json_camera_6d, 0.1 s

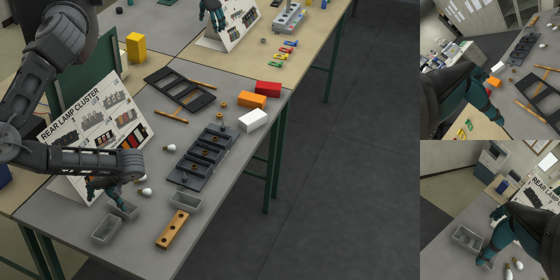R -320 192 1504, 0 74 68, -92 -27 30, 96, tips 15 -12 123, 24 105 124, 6 106 125, -10 40 66. L -3 -478 1997, 0 74 67, -57 -55 61, 96, tips 15 12 123, 21 -106 124, 4 -106 125, -13 -107 122. Base. Camera 1280, 0 -74 -67
{"right": {"position": [-0.320, 0.192, 1.504], "rotation": [-0.402, 0.620, -0.674, -0.915, -0.270, 0.298], "gripper": 0.096, "thumb": [0.015, -0.012, 0.123], "index": [0.024, 0.105, 0.124], "middle": [0.006, 0.106, 0.125], "ring": [-0.010, 0.040, 0.066]}, "left": {"position": [-0.003, -0.478, 1.997], "rotation": [-0.819, 0.388, -0.423, -0.574, -0.548, 0.609], "gripper": 0.096, "thumb": [0.015, 0.012, 0.123], "index": [0.021, -0.106, 0.124], "middle": [0.004, -0.106, 0.125], "ring": [-0.013, -0.107, 0.122]}, "base": [0.000, 0.000, 0.000]}

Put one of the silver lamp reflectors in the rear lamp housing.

{"right": {"position": [-0.320, 0.194, 1.506], "rotation": [-0.403, 0.620, -0.673, -0.915, -0.271, 0.298], "gripper": 0.096, "thumb": [0.015, -0.012, 0.123], "index": [0.024, 0.104, 0.124], "middle": [0.006, 0.105, 0.125], "ring": [-0.010, 0.040, 0.067]}, "left": {"position": [-0.003, -0.478, 1.997], "rotation": [-0.819, 0.388, -0.423, -0.574, -0.547, 0.609], "gripper": 0.096, "thumb": [0.015, 0.012, 0.123], "index": [0.021, -0.106, 0.124], "middle": [0.004, -0.106, 0.125], "ring": [-0.013, -0.107, 0.122]}, "base": [0.000, 0.000, 0.000]}
